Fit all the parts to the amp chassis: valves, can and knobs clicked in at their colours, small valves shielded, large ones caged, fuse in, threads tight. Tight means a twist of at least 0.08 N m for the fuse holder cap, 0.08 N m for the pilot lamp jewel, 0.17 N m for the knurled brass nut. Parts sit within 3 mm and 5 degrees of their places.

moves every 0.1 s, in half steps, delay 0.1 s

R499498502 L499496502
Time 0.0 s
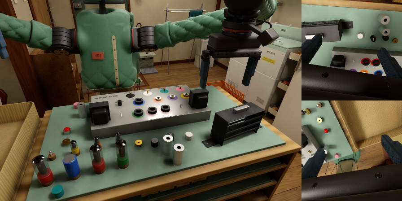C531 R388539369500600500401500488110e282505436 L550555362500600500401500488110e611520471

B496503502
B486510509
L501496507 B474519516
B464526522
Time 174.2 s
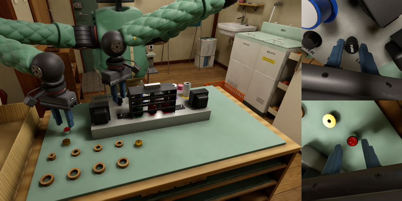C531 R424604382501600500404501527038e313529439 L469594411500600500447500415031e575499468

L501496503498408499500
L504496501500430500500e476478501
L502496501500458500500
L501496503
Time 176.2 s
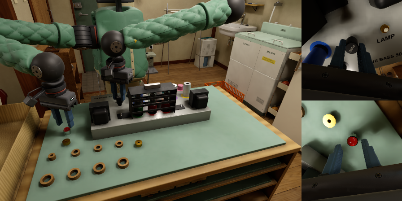C531 R424604382501600500404501527038e313529439 L469594411500600500406500533024e581515464

L501498503502606501500
L501498503500608500500e502542486
L501498503500606500500
L501498503500604500500e501538487
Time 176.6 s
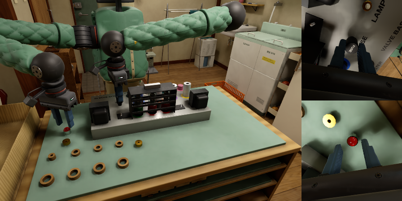C531 R424604382501600500404501527038e313529439 L469594411500600500469500595024e583523462

L500498504500606500500e500534489
L500498504500606500500e499530491
L500498504502608501500
L500498504502608501500e500536489
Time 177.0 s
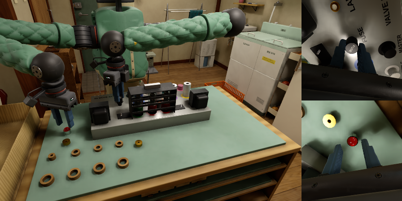C531 R424604382501600500404501527038e313529439 L469595411501600500546500589024e584528461

L500498504500606500500
L500496504500606500500e497530490
L500496504502608501500
L500496504500606500500e497526492
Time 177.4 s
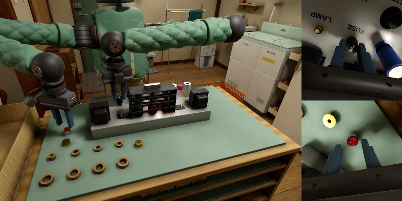C531 R424604382501600500404501527038e313529439 L469595411500600500596500527024e585534460

L501496503500604500500
L501496503500602500500
L501496503500592500500e495526491
L503496503500566500510
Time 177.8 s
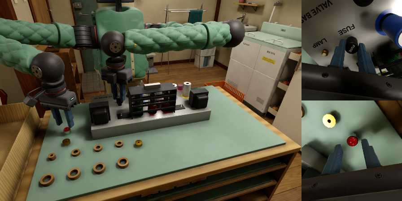C531 R424604382501600500404501527038e312529439 L469595411500600500587500450024e586539459

L503496503500514500508
L503496503500456500500e493496497
L501496503500418500500
L501498503500398500500e489488496
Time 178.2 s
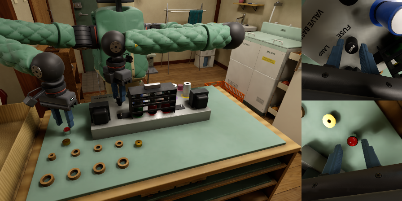C531 R424604382501600500404501527038e313529439 L469594411500600500580500440032e586539459

L501498503500394500500
L501496503500394500500e492484499
L501498503500394500500
L501496503500394500500e490484498
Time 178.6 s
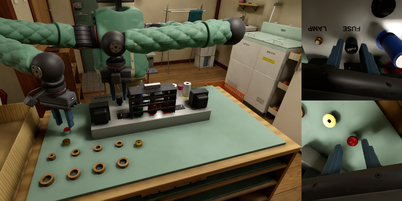C531 R424604382501600500404501527038e313529439 L469595411500600500599500514032e585535460

L501496503500392500500
L501496503500392500500e492484499
L501498503500392500500e489478500
L501498503500390500500
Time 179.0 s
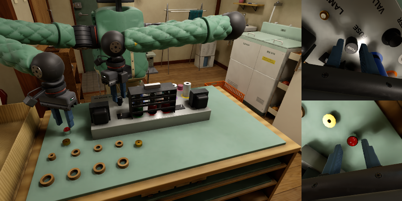C531 R424604382501600500404501527038e313529439 L469594411500600500559500581032e585530461

L501496503500396500500e492486499
L501496503500394500500e489480500
L501496503500394500500
L501496503500392500500e489480500
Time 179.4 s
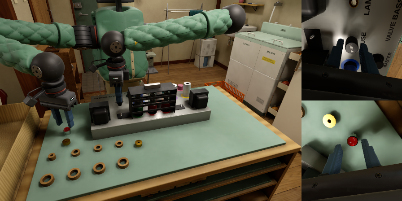C531 R424604382501600500404501527038e313529439 L469595411500600501481500598032e583524462

L501498503500394500500e488474502
L501496503500396500500
L501496503500408500500e489482500
L502496501500426500500
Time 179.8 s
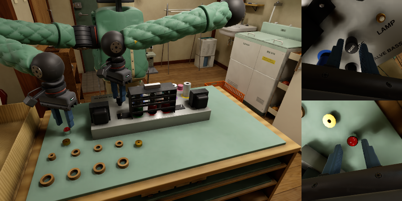C531 R424604382501600500404501527038e313529439 L469595411500600501416500554032e582517463

L501498503500458500500
hold
hold
L501496503
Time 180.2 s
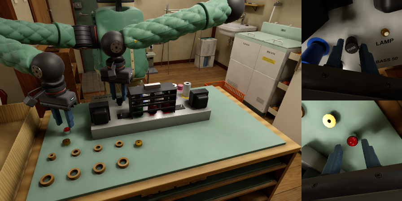C531 R424604382501600500404501527038e313529439 L469595411500600501402500522032e581514464

L501496503499506502478
L501496503499530502500e499516493
L501498503500558500500
L501498503500584500500e501532487
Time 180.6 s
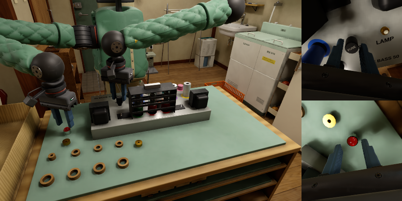C531 R424604382501600500404501527038e313529439 L469594411499600501405499531032e581515464

L501498503498600499500
L502496501498606499500
L501498503500606500500e502540486
L501498503500608500500
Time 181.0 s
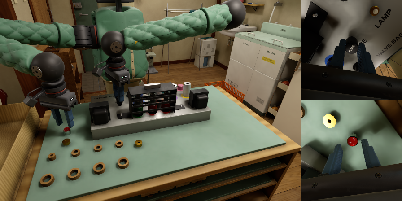C531 R424604382501600500404501527038e313529439 L469595411500600501449500586024e583522462

L501496503500606500500e501538487
L501496503500608500500e500534489
L501496503500608500500
L501496503500608500500e499532491
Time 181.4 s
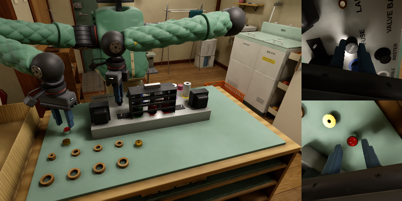C531 R424604382501600500404501527038e313529439 L469595411500600501527499596024e584527461

L501496503500604500500
L500496504500592500500e499528491
L501496503500576500500
L501496503500564500500
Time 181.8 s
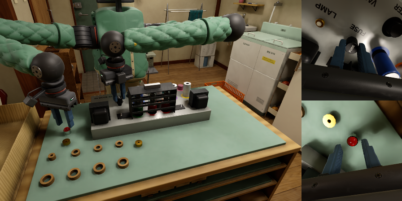C531 R424604382501600500404501527038e313529439 L469595411501600500587499550024e585533460

L501496503500560500500e500518496
L501496503500558500500
L501496503500556500500
L501496503500554500500
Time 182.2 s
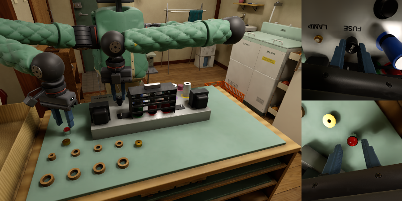C531 R424604382501600500404501527038e313529439 L469595411501600500600499504024e585536460

L501496503500556500500e498514495
L501496503500556500500
L501496503500558500500
L501496503500558500500
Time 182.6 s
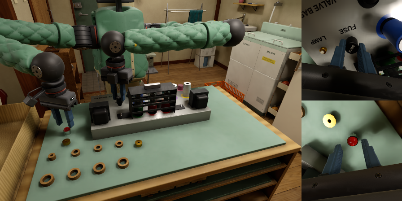C531 R424604382501600500404501527038e313529439 L469595411501600500593499463024e585538459

L501498503500494500500e495506496
hold
hold
hold
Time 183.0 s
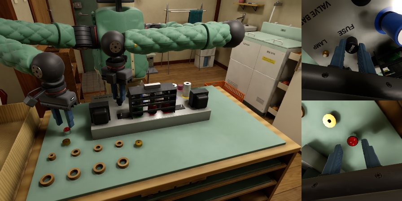C531 R424604382501600500404501527038e313529439 L469595411500600500589499455024e585539459

hold
L501498503500506500500
L503498503500512500500
L503498503500510500500
hold
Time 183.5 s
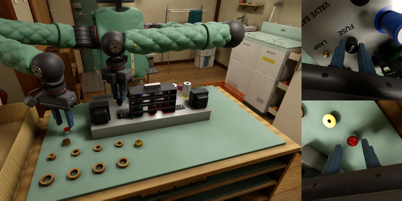C531 R424604382501600500404501527038e313529439 L469595411500600500588499453024e585539459

hold
R500512504 L501498503500500500511
R500526504499500502500 L501496503
R500530504
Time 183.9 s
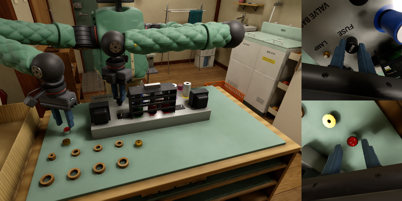C531 R424606382501600500404501527038e312530439 L469595411500600500587500451024e585539459

R501526503 L503492503
R501516503500500500500 L503478503
R501506503500500500472 L505460504
L514438503
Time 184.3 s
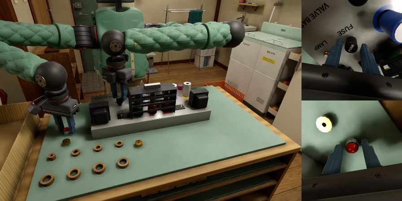C531 R424612382500600500404500527038e313532438 L469593411500600500587500451035e586538459

L527422502500498500500e513468516
L546418503500492500500e524466525
L561424505500486500500e535474531
L577432503500476500500e544480539
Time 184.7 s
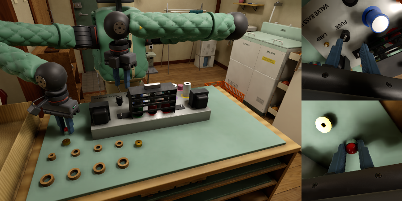C531 R424612382500600499404500527023e313532438 L475578411500600500588499453035e589531464

R501494503 L585444504500468500500e549486544
R501478503 L589456504500464500500e550490546
R503458503 L591460504500462500500e552492549
R509434510500498500500 L588466505500468500500e546496547
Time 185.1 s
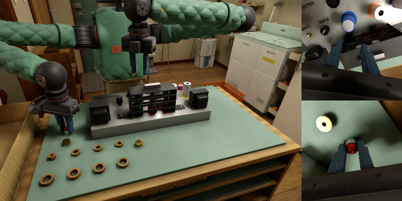C531 R424610382500600499404500527023e313531438 L493566411500600499596500474035e601526475

R517414517500494500500e515468500 L580468504500476500500e538498539
R530408527500480500500e522464494 L561474503500486500500e526502528
R542410536500462500500e528466490 L542482504500494500500
R547428543501442503500e533476483 L520492504
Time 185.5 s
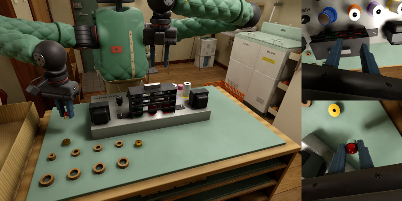C531 R428594385500600499402501520023e314525440 L510559412500600500600500492035e611524485

R551442544502428501500e536482480
R551454544500420500500e537486478
R549464544500418500500e538492476
R550476546500422500500e538496474 L501496503
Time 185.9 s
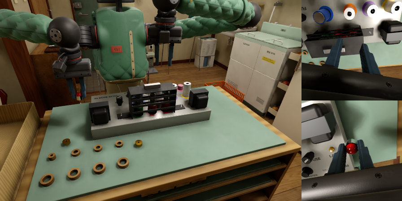C531 R438581394500600500405500469023e319519437 L512559412500600500600500493035e612524487

R551490544500434500500e539502473
R546516540500452500500e537508472
R540540535500470500500
R525552523500486500500
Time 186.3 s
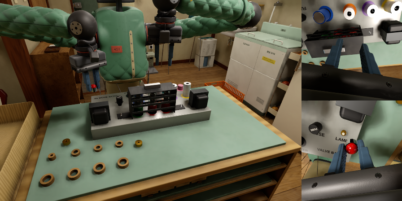C531 R449580403500600499432500427023e326518433 L512558412500600500600500493035e612524487

R511552511
R504542506
R500530504e508514490
R501512503
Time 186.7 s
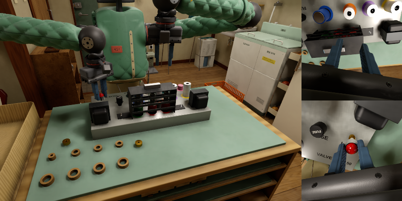C531 R452591406500600500436500423023e329523430 L512559412500600500600500493035e612524487

hold
R501496503
hold
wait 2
R500496500
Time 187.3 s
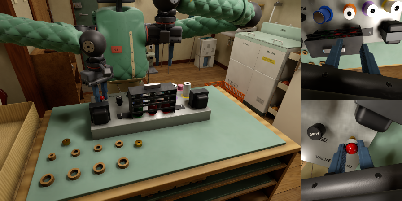C531 R452593406500600500436500423023e329523430 L512558412500600500600500493035e612524487

L499498502
R499498502
R499498502
hold
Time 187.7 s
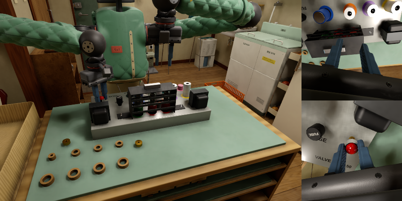C531 R452593406500600500436500423023e329523430 L512559412500600500600500493035e612524486

hold
R501498503
R500504504
R500506504
R499506502
R499506502
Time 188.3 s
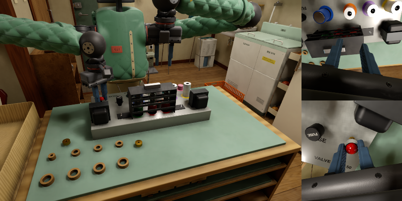C531 R452594406500600500436500423023e329524430 L512559412500600500600500493035e612524486

R501508503
R501508503
R501506503
R501506503
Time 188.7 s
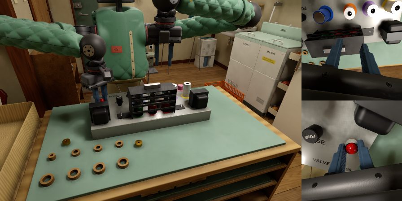C531 R452596406500600500436500423023e329525429 L512559412500600500600500493035e612524486

R501506503
R501506503
R501506503
R501504503
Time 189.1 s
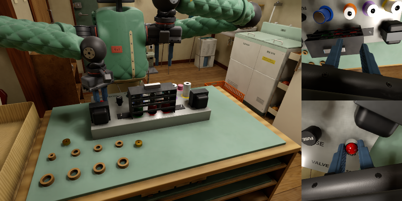C531 R452598406500600500436500423023e329526429 L512559412500600500600500493035e612524486

hold
hold
R501498503
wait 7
R501498503500504500500
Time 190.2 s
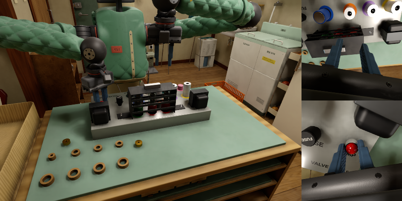C531 R452599406500600500436500423023e329526429 L512559412500600500600500493035e612524486

R501500503500528500500
R501502503500558500500
R501502503500584500500e510492496
R501502503500602500500
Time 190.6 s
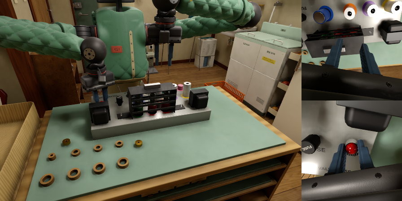C531 R452599406500600500417500445023e329526429 L512559412500600500600500493035e612524486

R501502503500608500500e512486498
R501502503500606500500
R501502503500608500500e512486498
R501502503501610498504
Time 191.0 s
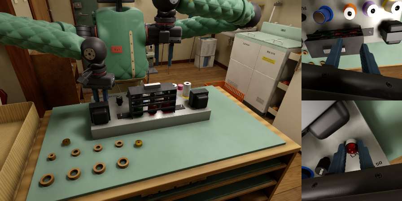C531 R452599406499600500402499522023e330522429 L512559412500600500600500493035e612524486

R499502502500608500500e512486498
R499502502500606500500
R501502503500606500500e513482499
R499500502500608500500
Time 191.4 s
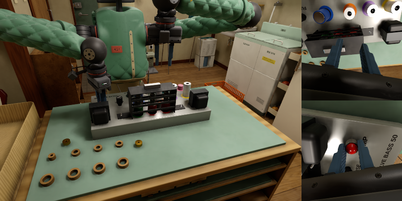C531 R452599406500600500448500586023e331517431 L512559412500600500600500493035e612524486

R499500502500610500500e515480500
R499500502500608500500
R499500502499610502500e515480500
R499500502500608500500
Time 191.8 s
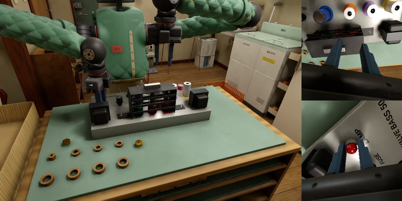C531 R452599406500600500528500596023e332512432 L512559412500600500600500493035e612524486

R501500503500606500500e519478501
R499500502500608500500
R501500503500610500500e521474502
R499500504500606500500
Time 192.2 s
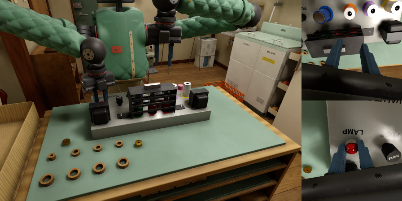C531 R452599406500600500589500545023e334506434 L512559412500600500600500493035e612524486

R500500504500606500500e523474501
R500500504502608501500
R500500504502606501500e527470502
R500500504500606500500
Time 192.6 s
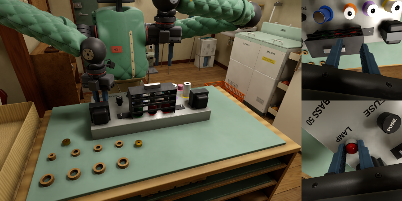C531 R452599406500600500594500466023e337499436 L512559412500600500600500493035e612524486

R500500504500606500500e530468506
R501500503502606501500
R501500503500592500500e512504492
R501500503500568500510
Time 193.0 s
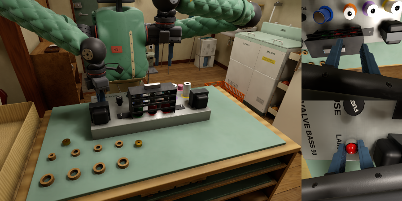C531 R452599406500600500543500410023e342491439 L512559412500600500600500493035e612524486

R501500503500514500508
R503500503500458500500e485552472
R501498503500426500500e471578465
R497500501500414500500
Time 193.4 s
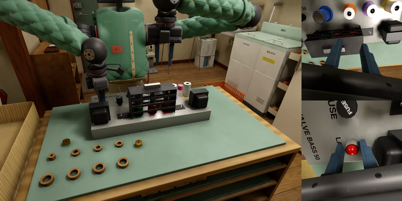C531 R452599406500600500546500411031e339496437 L512559412500600500600500493035e612524486

R497498501500406500500
R500496504500398500500e496536483
R501496503500396500500
R501496503500394500500e498534484
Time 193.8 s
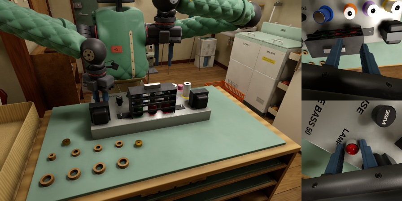C531 R452599406500600500594500465031e335506434 L512559412500600500600500493035e612524486

R499500502500394500500
R501498503500392500500e497532486
R501498503500396500500
R501496503500396500500e501528487
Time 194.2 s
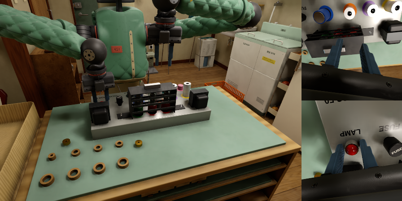C531 R452600406500600500590500544031e333512432 L512559412500600500600500493035e612524486

R499498502500394500500
R499498502500394500500e503526488
R501498503500392500500
R501496503500394500500e503526488
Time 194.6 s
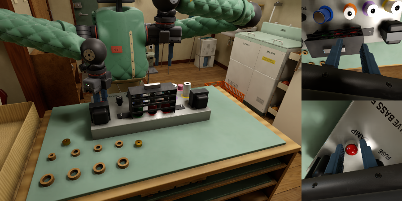C531 R452600406500600500532500595031e331517431 L512559412500600500600500493035e612524486

R501496503500392500500
R501498503500392500500e502522490
R499498502500394500500
R500496500500394500500e502524490
